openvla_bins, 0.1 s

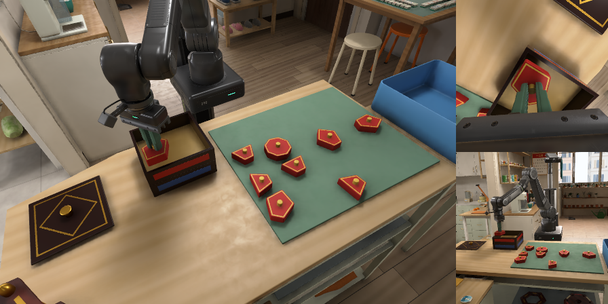R -192 -21 684, 6 69 72, -90 -28 34, 13. Base. Camera 616, -6 -69 -72

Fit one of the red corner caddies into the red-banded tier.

127 129 128 128 128 128 0 128 128 128
